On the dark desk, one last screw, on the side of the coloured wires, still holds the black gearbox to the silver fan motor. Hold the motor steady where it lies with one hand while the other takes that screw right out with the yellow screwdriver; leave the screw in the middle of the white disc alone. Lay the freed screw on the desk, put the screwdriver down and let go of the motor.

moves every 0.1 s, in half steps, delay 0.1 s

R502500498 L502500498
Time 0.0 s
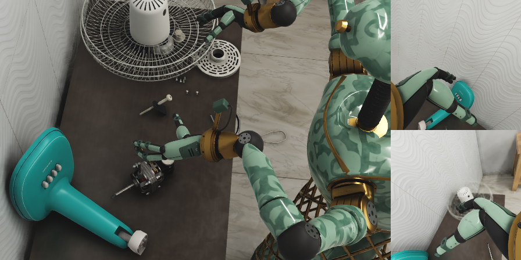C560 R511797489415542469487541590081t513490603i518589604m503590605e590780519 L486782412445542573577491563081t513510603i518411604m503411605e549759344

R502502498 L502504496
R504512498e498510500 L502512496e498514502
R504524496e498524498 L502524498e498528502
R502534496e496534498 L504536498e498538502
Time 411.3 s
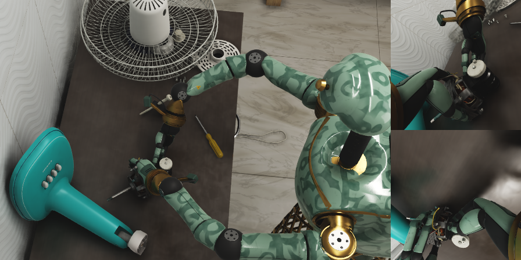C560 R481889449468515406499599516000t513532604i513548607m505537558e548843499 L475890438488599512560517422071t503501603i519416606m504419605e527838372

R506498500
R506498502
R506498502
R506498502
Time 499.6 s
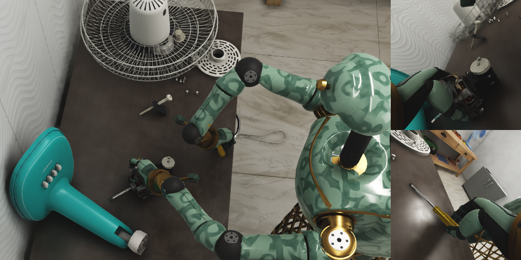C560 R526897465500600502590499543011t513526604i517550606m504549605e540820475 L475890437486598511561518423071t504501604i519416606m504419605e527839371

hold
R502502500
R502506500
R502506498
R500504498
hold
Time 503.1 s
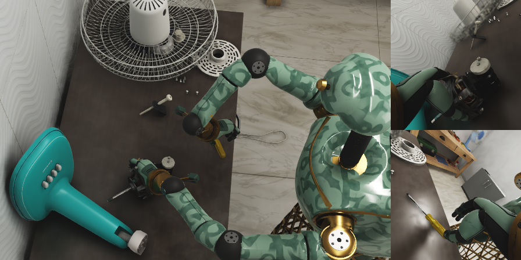C560 R526886466499600503590500543033t512516604i518562605m503562605e543813477 L475890437486598511561518423071t504501604i519416606m504419605e527839371

Rt500484502i497517501m501482483
Rt501478500i496522499m501476467
Rt501480497i497518497m501484464
Ri498510497m501493479
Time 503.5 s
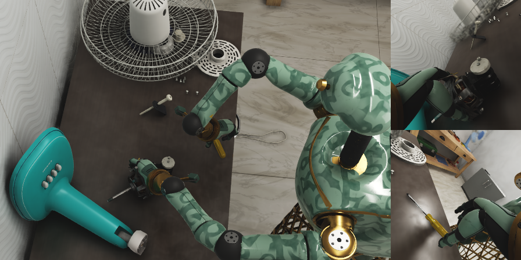C560 R526886466499600503590500543050t513498606i514583606m504539580e543813477 L475890437486598511561518423071t504501604i519416606m504419605e527839371

Rt500494498m501498492
Rm500500496
hold
hold
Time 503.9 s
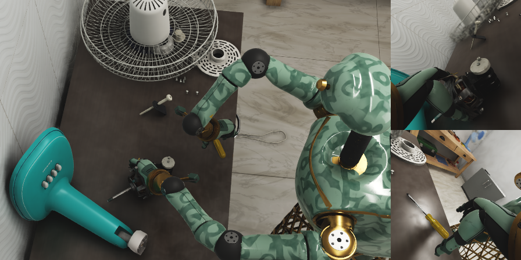C560 R526886466499600503590500543059t513490603i513585605m505536564e543813477 L475890437486598511561518423071t504501604i519416606m504419605e527839371

hold
R498498498498498502500t500510501i500495500
R494498498494494506500t500517501i500488500
R488496498490490510500t500516501
R484494497486486512500t500514500
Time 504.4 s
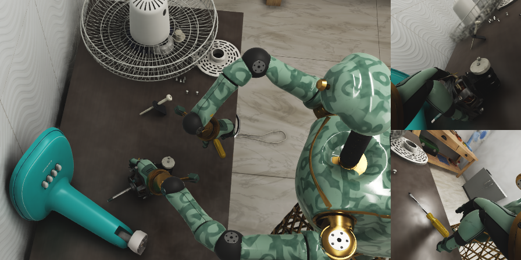C560 R525885465497600500589502545047t513498604i513579607m505537563e544812477 L475890437486598511561518423071t504501604i519416606m504419605e527839371

R484494497486484514500t500513500i500492499
R484494497486484514500t500512500i500488500
R484494497484484513500t500510500i500488500
R482494497484484513500t500509500i500488500
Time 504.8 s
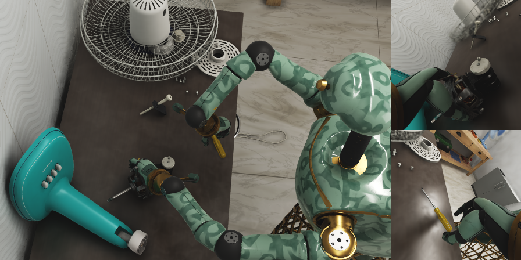C560 R521884465488599489583516554025t513515604i513567605m505537563e546810481 L475890437486598511561518423071t504501604i519416606m504419605e527839371

R482496495484484513500t500509500i500488500
R482496497486486514500t500500499i500498500
R484494497486486514500t500505498i500494498m500500499
R484494497484484513500t500503500i500497500m501500500
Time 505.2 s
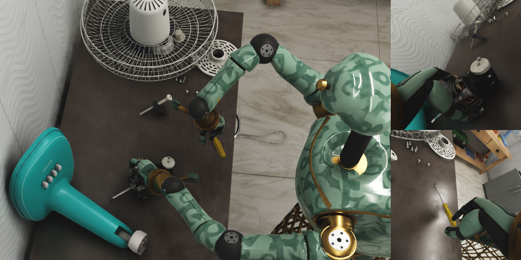C560 R517883464481595475574531560009t513524604i513554606m505537562e549810486 L475890437486598511561518423071t504501603i519416606m504419605e527839371

R482498497484484513500t500502501
R480500497486484514500t500501501
R480504495486484514500t500501500i500498499
R478510495484484513500t500507498i501492498m499500499
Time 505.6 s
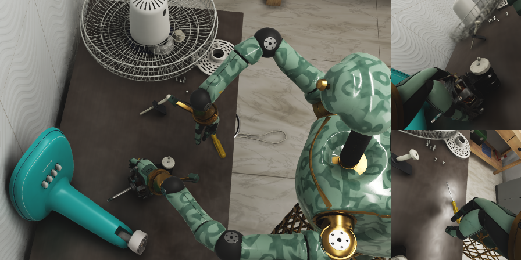C560 R512882463475589461562546564006t513526604i513552605m506537562e551810491 L475890437486598511561518423071t504501603i519416606m504419605e527839371

R478512497483484515500t500502500i500498500m499500500
R478512497483484515500t500505499i500496499m500500499
R478512495484484513500t500498501i499504501m500500501
R478512495484486513500
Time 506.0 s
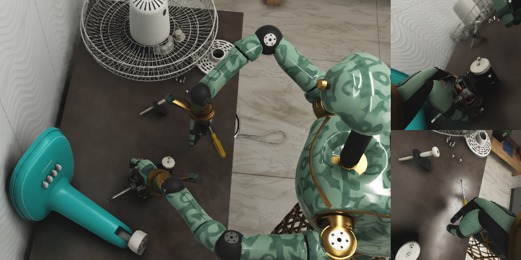C560 R507884462472580447548560564000t513530604i514547605m505537562e552814495 L475890438486598511561518423071t504501603i519416606m504419605e527839371

R478510497485484516500
R478512495486484514500
R480514493486486512500
R482516491486488512500i500501500
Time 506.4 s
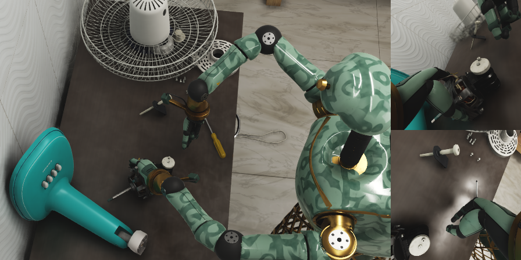C560 R502886461472570434534571561003t513528604i513550605m505537563e552819498 L475890438486598511561518423071t504501603i519416606m504419605e527839371

R486518488490490510500
R491520482494492508500
R493522480494494506500
R495522480494496504500
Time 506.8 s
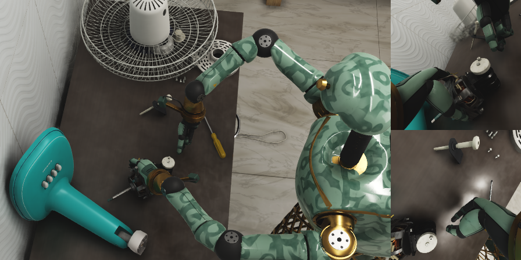C560 R498890458473562426524578557003t513528604i513551605m505537563e551823499 L475890438486598511561518423071t504501603i519416606m504419605e527839371

R497516484
R498510488498498502500
R498506494
hold
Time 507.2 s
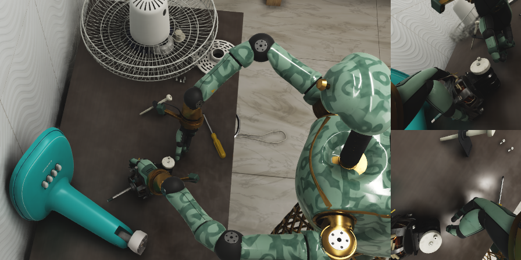C560 R497893455473559424521581555004t513528604i513551605m505537563e549826498 L475890437486598511561518423071t504501603i519416606m504419605e527839371

R502500498
hold
hold
R500502494
R498504490
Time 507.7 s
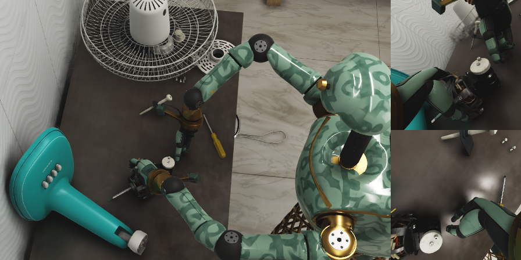C560 R497894455473559424520581555004t513528604i513551605m505537563e549826498 L475890438486598511561518423071t504501603i519416606m504419605e527839371

R496504490
R496504492
R496502494
R498500494
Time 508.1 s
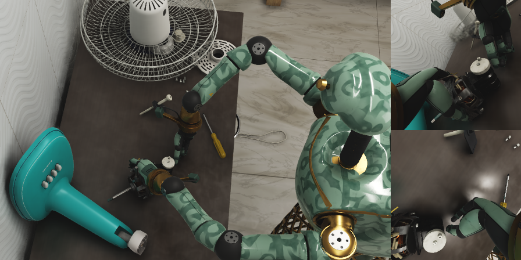C560 R496895453473559424520581555004t513528604i513551605m505537563e548827497 L475890438486598511561518423071t504501603i519416606m504419605e527839371

R498498496
hold
R500498498
R500496496
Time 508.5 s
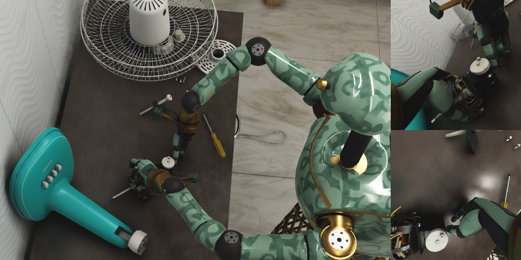C560 R495894453473559424520581555003t513528604i513551605m505537563e548827496 L475890438486598511561518423071t504501603i519416606m504419605e527839371

R500496496t500499500
R500496496
hold
R500496498
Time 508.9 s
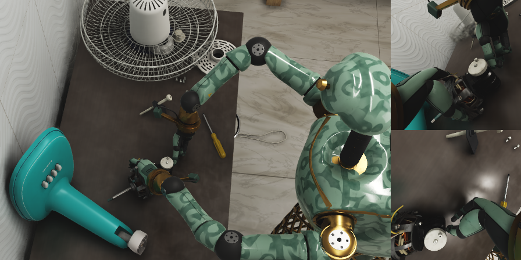C560 R495893452473559424520581555004t513527604i513551605m505537563e547826496 L475890438486598511561518423071t504501603i519416606m504419605e527839371

R500496498
hold
hold
hold
hold
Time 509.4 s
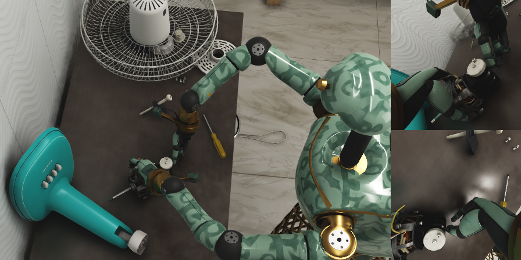C560 R495893452473559424520581555004t513527604i513551605m505537563e547826496 L475890438486598511561518423071t504501603i519416606m504419605e527839371

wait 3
R502502498
R502506498t500499501
R504506500
R504504500
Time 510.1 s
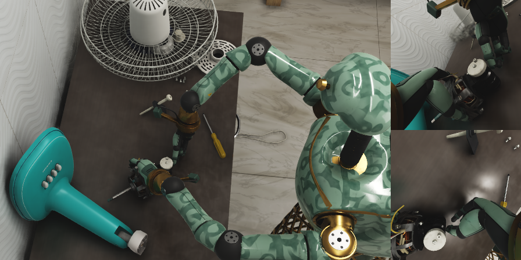C560 R495893452473559424520581555004t513527604i513551605m505537563e547827496 L475890438486598511561518423071t504501603i519416606m504419605e527839371

R504504500
R504504500t500501499
R504504500
R504504500
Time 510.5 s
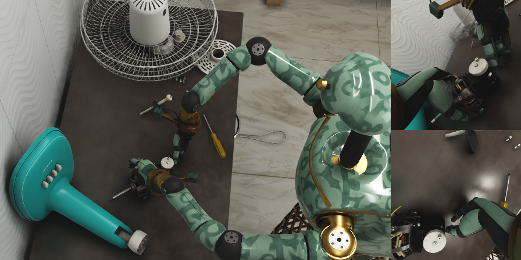C560 R495894453473559423520581555005t512526605i513551605m505537563e548827496 L475890438486598511561518423071t504501603i519416606m504419605e527839371

R506502500
R506500502
hold
R504500500
